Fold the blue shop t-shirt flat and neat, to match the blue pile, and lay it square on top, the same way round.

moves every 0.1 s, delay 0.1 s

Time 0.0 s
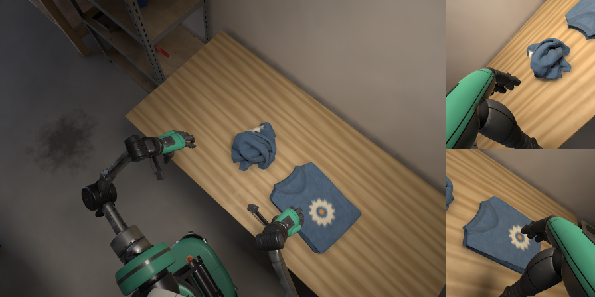C572 R557748262501600500582499557096t515488623i521606624m504606625r487607622l472604602e562730171 L464735319500600501418500443096t515512623i521394624m504394625r487393622l472396602e391747283

hold
B500502501
B500507502
B499513504
L498501502 B499520506
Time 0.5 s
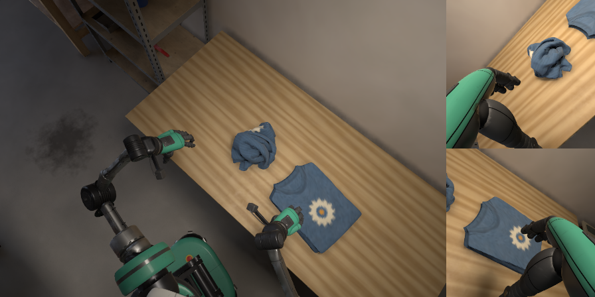C572 R556748263500600501582499557096t515488623i521606624m504606625r487607622l472604602e561730172 L462734320500600501418500443096t515512623i521394624m504394625r487393622l472396602e390747283

B498527509
B498533511
B498539513
B498544514
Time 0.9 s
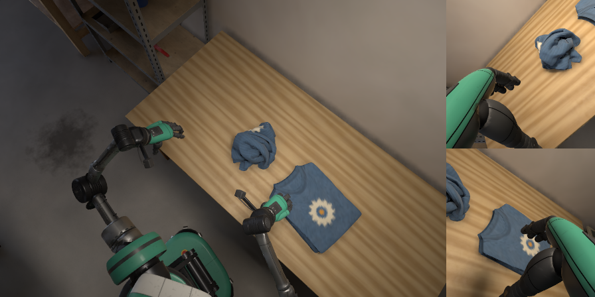C572 R546748275500600500581499559096t515488623i521606624m504606625r487607622l472604602e554730183 L451735330500600501420500440096t515512623i521394624m504394625r487393622l472396602e381747290

B497549515
B496552517
B496555518
B496557519
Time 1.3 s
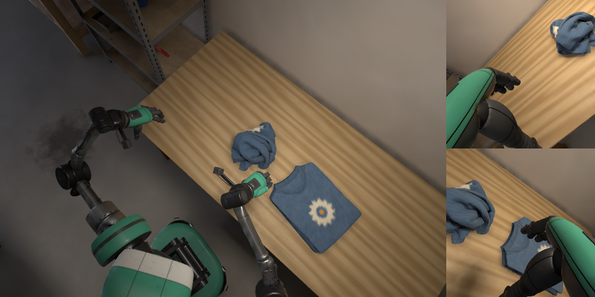C572 R528748295500600500578500563096t515488623i521606624m504606625r487607622l472604602e542730202 L431735346500600501422500437096t515512623i521394624m504394625r487393622l472396602e364747302

B497559519
B496559519
B496558519
B496557518
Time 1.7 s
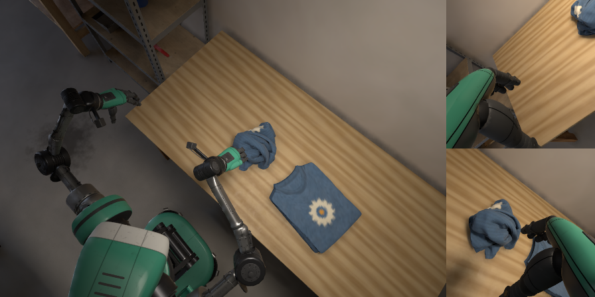C572 R506748318500600500574500567096t515488623i521606624m504606625r487607622l472604602e525730226 L406735363500600500426500433096t515512623i521394624m504394625r487393622l472396602e342747315

B497555518
B497553517
B497549516
B497544514
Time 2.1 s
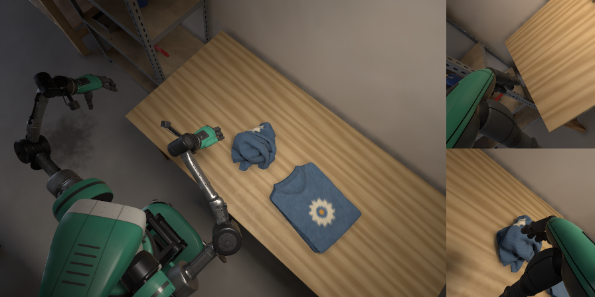C572 R485748338501600500571499571096t515488623i521606624m504606625r487607622l472604602e508730247 L382735377500600500429500429096t515512623i521394624m504394625r487393622l472396602e320747327

B498538512
B498533510
R502499498 B499527509
B499521507
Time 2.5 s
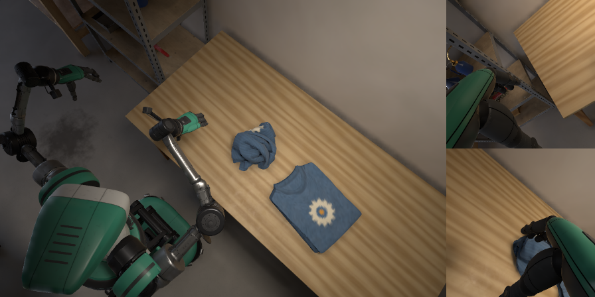C572 R469748350501600500569499573096t515488623i521606624m504606625r487607622l472604602e495730261 L366735387500600500432500427096t515512623i521394624m504394625r487393622l472396602e305747334

B499514505
hold
hold
hold
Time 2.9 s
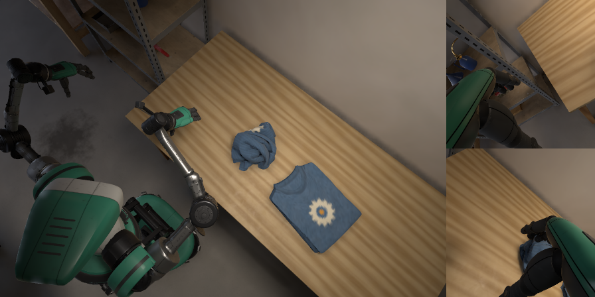C572 R464748355501600500568499574096t515488623i521606624m504606625r487607622l472604602e489729267 L360735390500600500433500426096t515512623i521394624m504394625r487393622l472396602e298747337

hold
hold
hold
hold
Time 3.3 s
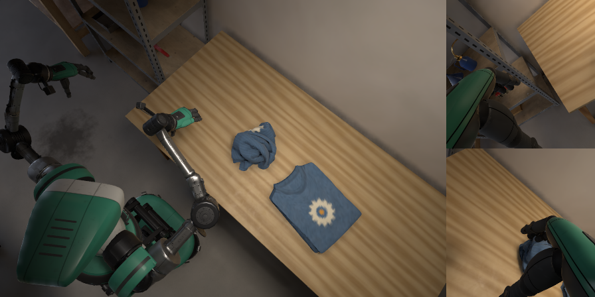C572 R465748354501600500568499574096t515488623i521606624m504606625r487607622l472604602e489729267 L361735389500600501433500426096t515512623i521394624m504394625r487393622l472396602e298747337

hold
hold
hold
hold
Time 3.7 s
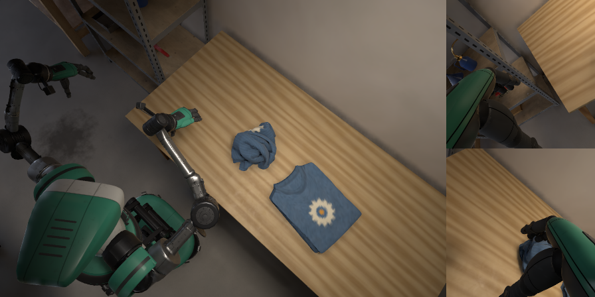C572 R465748354500600500568499574096t515488623i521606624m504606625r487607622l472604602e489729267 L361735389500600501433500426096t515512623i521394624m504394625r487393622l472396602e298747337

R504503497t500501500i500499500m500499500r500499500l500499500e505497493
R509507493t500502501i500498501m500497500r500497500l500498501e509494488
R517512488t500505502i500497501m500498500
R522517485i500495501m500498500r500498500
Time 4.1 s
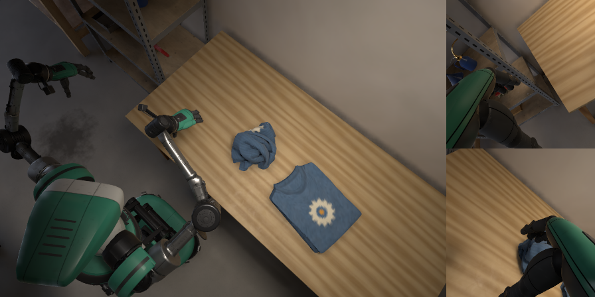C572 R467750352501600500568499574096t515489623i521604625m504604625r488604622l472603603e491728264 L360735389500600500433500426096t515512623i521394624m504394625r487393622l472396602e298747337

R527520482t500505501i500497501r500497500l500497502
R530523479t500512502i500495501m500497500r500494500l500496503
R531524478t500503500i500496500m500495500r500496500l500499501
R531524478t500501499m500495500r500495500l500498501
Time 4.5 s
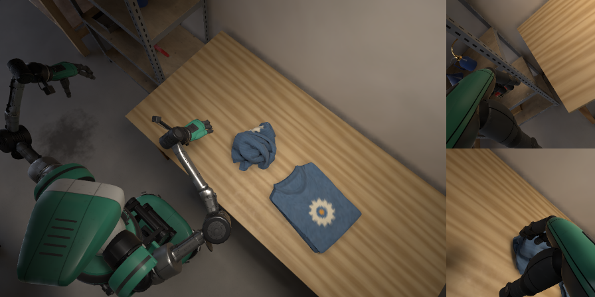C572 R478758345501600501568499574086t515499626i521598626m504602625r488599622l472599605e499733255 L361735389500600500433500426096t515512623i521394624m504394625r487393622l472396602e299747337

R531524478t500499499i500499499m500495500r500496500
R531524478t500502499i500497499m500495500r500495500l501496502
R532525478t500504500i500496500m500495500r500495500l501494503
R531525479t500504500i500495500m500495500r500495500l500496502
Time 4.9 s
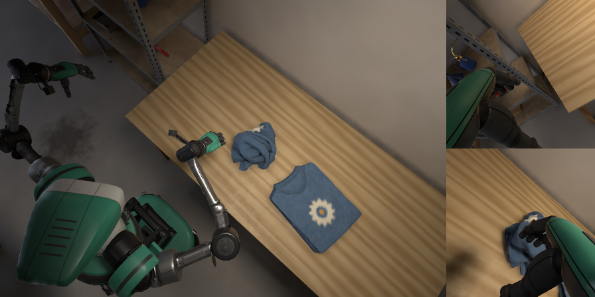C572 R491768336501600501568499574080t515500624i521594625m504595625r488594622l472597606e507739242 L361735389500600500433500426096t515512623i521394624m504394625r487393622l472396602e299747337

R531524479t500505500i500494500m500495500r500495500l500497501
R531523479m500495500r500495500l500497501
R528522480t500504500i500495500m500495500r500496500l500497501
R524519483t500504500i500496500m500495500r500496500l500495501
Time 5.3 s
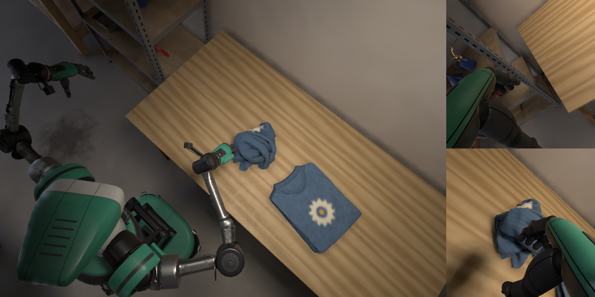C572 R504778327501600500568499574068t515505624i521588625m504589625r488588622l472592608e510745229 L361735389500600500433500426096t515512623i521394624m504394625r487393622l472396602e299747337

R518515487t500506500i500496500m500498500
R513510491t501519499i500490500m500496500
R507505495t500501500i500499500m500499500l500499500
Ri500502500m500499500
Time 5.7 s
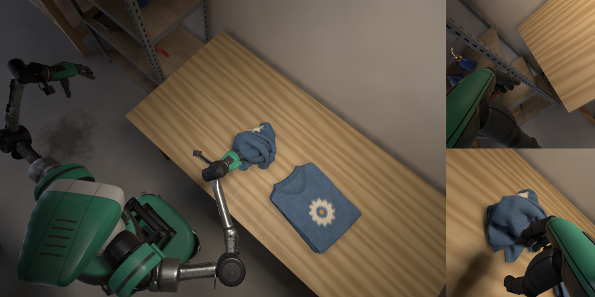C572 R511784323501600500568499574050t516517624i521580625m504585625r488585622l472587609e511748221 L361735389500600501433500426096t515512623i521394624m504394625r487393622l472396602e299747337

Ri500505500
hold
hold
hold
R503503501t500501500i500499500m500499500r500499500l500499500
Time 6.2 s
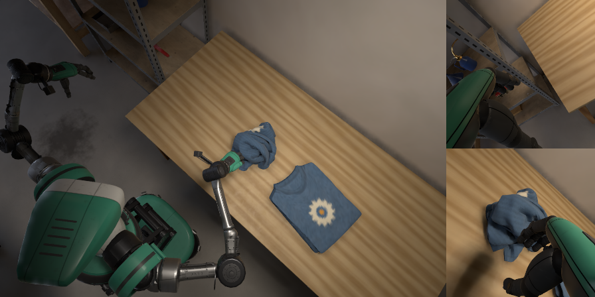C572 R511784322501600500568499574060t515510624i521584625m504584625r488585622l472587609e511748220 L361735389500600501433500426096t515512623i521394624m504394625r487393622l472396602e299747337

R507507501500500501500t500503500i500497500m500497500r500497500l500497500
R512513502t500505500i500498500m500499500
R515517503t500513499i500494500m500497500r500496500l500496500
R517522504t500503500i500497500m500496500
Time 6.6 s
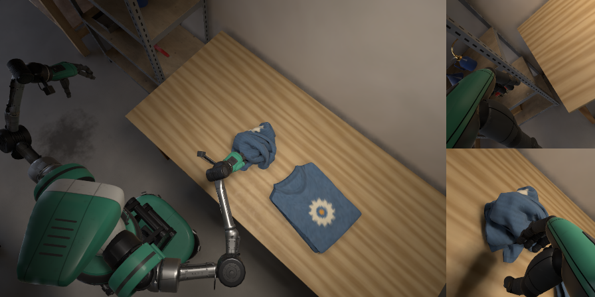C572 R515788323500600500568500574054t515513624i521582625m504583625r488582622l472584609e511749220 L361735389500600501433500426096t515512623i521394624m504394625r487393622l472396602e299747337

R518525504t500510499i500493500m500495500r500495500l500496500
R518527505t500499500i500498500m500498500r500498500
R516528505t500501500m500499500r500497500l500497500
R513529505500500500500t500505499i500496499m500497499
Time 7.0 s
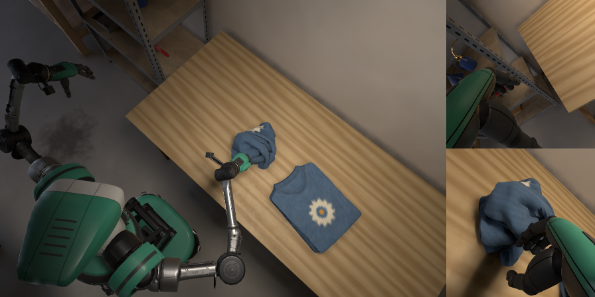C572 R522798325499600500568500574042t515521624i521576625m504578625r488578622l472579609e511752221 L361735389500600501433500426096t515512623i521394624m504394625r487393622l472396602e299747337

R511529505t500498500i500499500m500497500
R509527504
R507524504
R505519503
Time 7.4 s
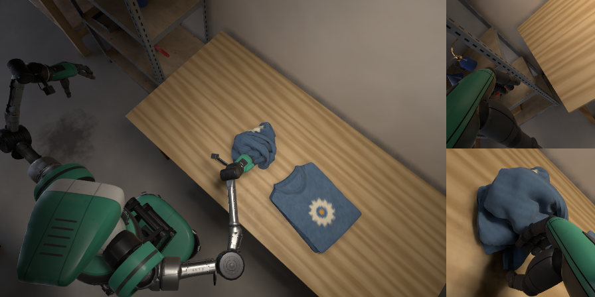C572 R527810327499600499567501574041t515519624i521575625m504576625r488576622l472578609e510757223 L361735389500600501433500426096t515512623i521394624m504394625r487393622l472396602e299747337

R503513502
R502507500
hold
R500500500
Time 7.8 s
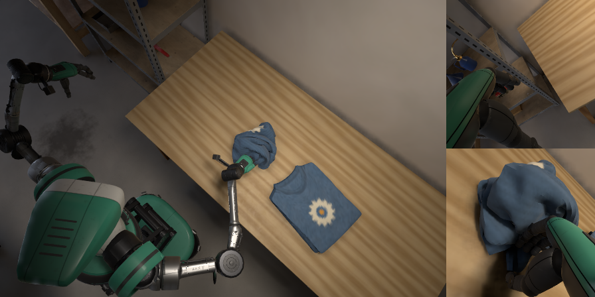C572 R528815328500600500567500574042t515518624i521575625m504575625r488576622l472578609e510759224 L361735389500600501433500426096t515512623i521394624m504394625r487393622l472396602e299747337

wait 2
R500501500
R500502500m499500500
R500504500
R500505500
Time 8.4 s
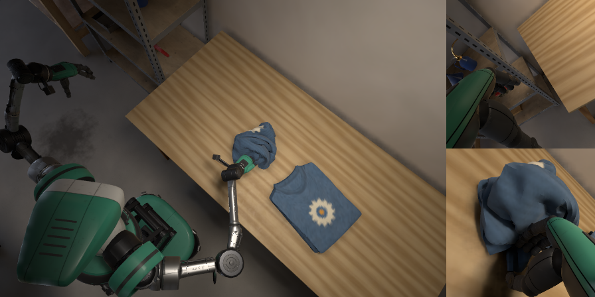C572 R528815328500600500568500574042t515518624i521575625m504575625r488576622l472578609e510759224 L361735389500600501433500426096t515512623i521394624m504394625r487393622l472396602e299747337

R500506499
R500505499
R500505500
R500506500m501500500
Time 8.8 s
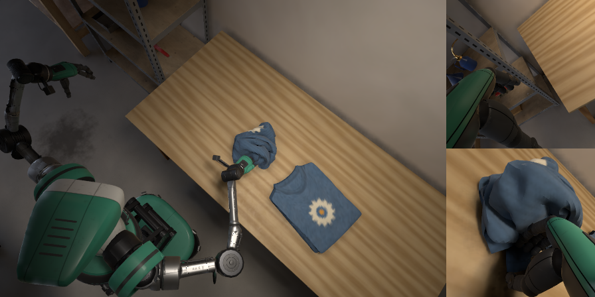C572 R528817328500600500568500574042t515518624i521575625m503575625r488576622l472578609e510760224 L361735389500600501433500426096t515512623i521394624m504394625r487393622l472396602e299747337

R500507500
R500500500m501501501
Rr499500500
R500500500
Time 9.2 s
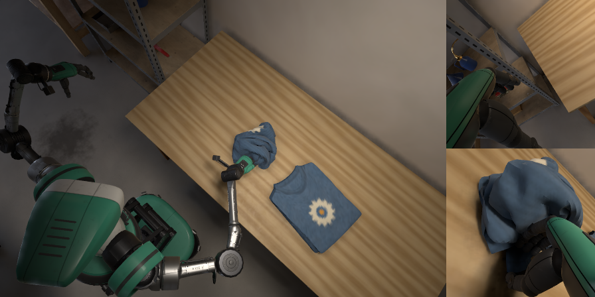C572 R528817328500600500568500574042t515518624i521575625m504575625r488576622l472578609e510760224 L360735389500600501433500426096t515512623i521394624m504394625r487393622l472396602e299747337

Rm500501501
Rm500502501
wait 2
R500502500r501500500
hold
R499503500
hold
R499503500
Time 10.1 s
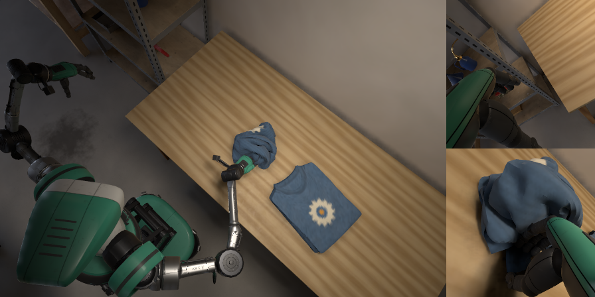C572 R528817328500600500568500574042t515518624i521575625m504575625r488576621l472578609e510760224 L360735389500600501433500426096t515512623i521394624m504394625r487393622l472396602e299747337

Rm500502500
R500504500
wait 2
Rt500503500i500498500m500499501r500498500l500497500
Rt500504500i500497500m500500501r500494500l500494500
Rt501515498i500492499m500497500
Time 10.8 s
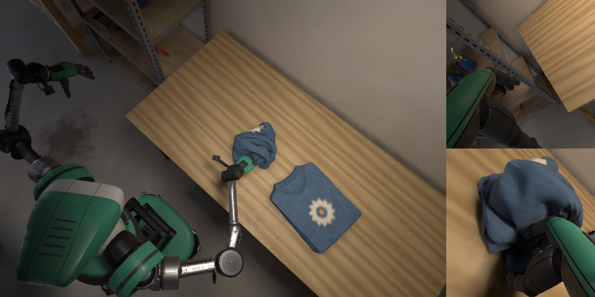C572 R528817328500600500568500574041t515518624i521575625m504575624r488575621l472577609e510760224 L360735389500600501433500426096t515512623i521394624m504394625r487393622l472396602e299747337

R499503499t500502500i500498500m500500501r500498500l500498500
Rt500508499i500494499m500497500r500496500l500496500
R499504499t501510498i500493499m500495500r500495500l500496500
Rt501512497i500492498l500496500
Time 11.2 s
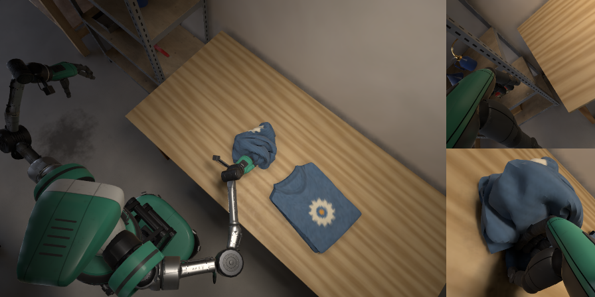C572 R528817328500600500568500574030t515526624i521569625m504573625r488571621l472572609e510760224 L360735389500600501433500426096t515512623i521394624m504394625r487393622l472396602e299747337

Rt501509498i500494499m500495500r500496500l500496500
Rt500506499i500496500m500495500r500497500l500496500
Ri500497500r500497500
Rt500506498i500496499m500495500r500497500l500497500
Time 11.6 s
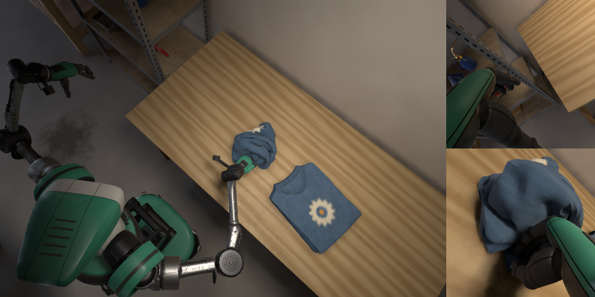C572 R528818328500600500567500574010t517539621i521561624m504567624r488565621l472566609e510760224 L360735389500600501433500426096t515512623i521394624m504394625r487393622l472396602e299747337

Rt500507498i500494499m500495500r500496500l500496500
Rt501509497i500494499m500495500
R499504499t501513495i499491497m500494499r500497500l501497500
Rt502517492i499488495m500493498r500497500l501497500
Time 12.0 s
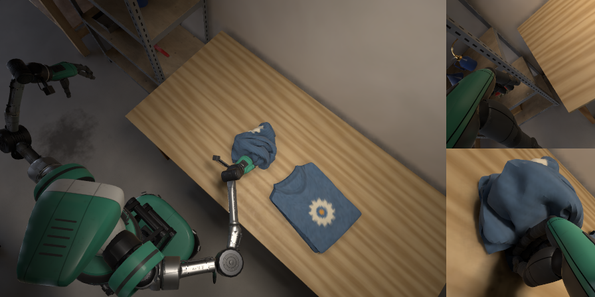C572 R528818328500600500567500574000t516545620i521557624m504562624r488560621l472562609e510760224 L361735389500600501433500426096t515512623i521394624m504394625r487393622l472396602e299747337

Rm500493498r500497500
Rt504518490i500484493m500493498r500497501l500497500
Rt505520488i499482492m500494498
Rt505522487i498481492m501493498r500498500l500498500
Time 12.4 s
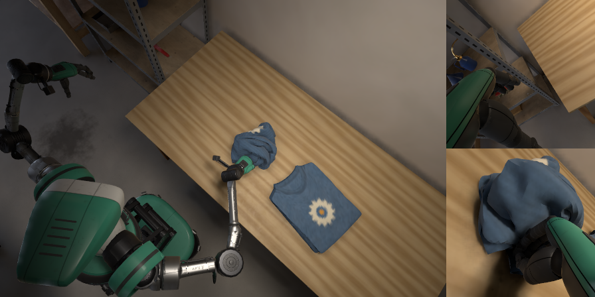C572 R528818328500600500567500574000t515551618i521556623m504556622r488557621l473559609e510760224 L361735389500600501433500426096t515512623i521394624m504394625r487393622l472396602e299747337

R499504500t506522486i498480491m501493498r500498500l500498500
Rt506523485i500478490m501492498l500498500
Rt500489507i498501502m500500503r500496500l500495500
R500500500500500500500i498500502r500496500l500495500
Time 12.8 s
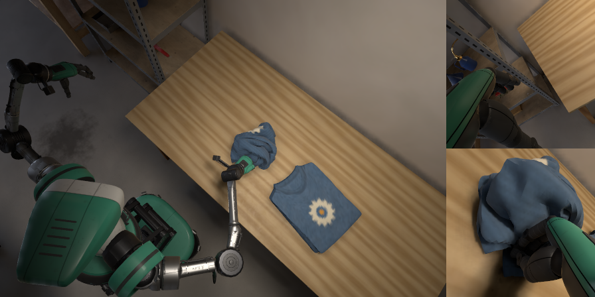C572 R528818328500600500568500574000t515553617i523553623m504554622r488554621l472556609e510760224 L361735389500600501433500426096t515512623i521394624m504394625r487393622l472396602e299747337

Rt500491506i499498501m500499502r500495500l500495500
Rt501495504i499494500m500497501r500495500l500496500
Rt501499502i499493499m500496500
Rt501502500i499493498m500496500
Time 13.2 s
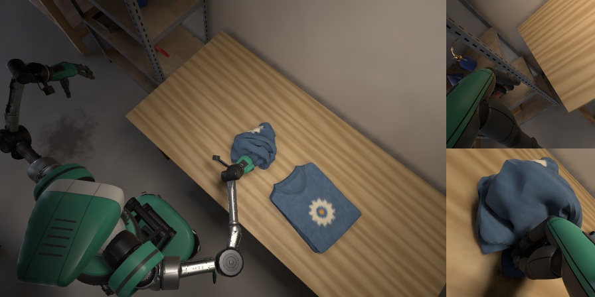C572 R528817328501600500567499574000t514545624i522554626m504553625r488549622l472550609e510760224 L360735389500600501433500426096t515512623i521394624m504394625r487393622l472396602e299747337

Rm500495500
Rt502508497i499491497m500498499
Rt504526488i498482493m500494496
Rt507540475i497474487m501489493
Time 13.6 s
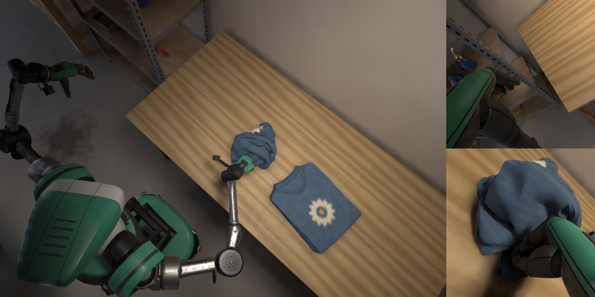C572 R528817328501600500567499574000t514545624i522552626m504551626r488547621l472549609e510760224 L360735389500600501433500426096t515512623i521394624m504394625r487393622l472396602e299747337

Rt508542472i497471485m501488493
Ri497472485
hold
Rt507538474
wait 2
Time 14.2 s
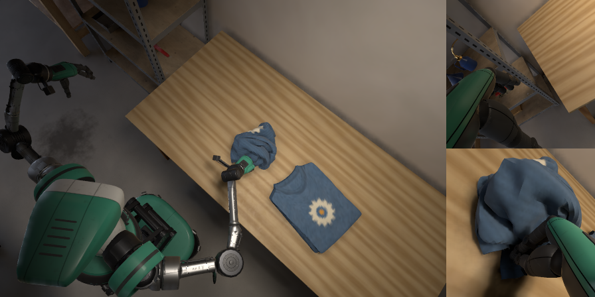C572 R528817328501600500568499574000t515550623i522551626m507551625r488547621l472549609e510760224 L361735389500600501433500426096t515512623i521394624m504394625r487393622l472396602e299747337

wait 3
R499501500
R499499500
R499496500
R500494500501500500500
R500492500
R500492500501500499500
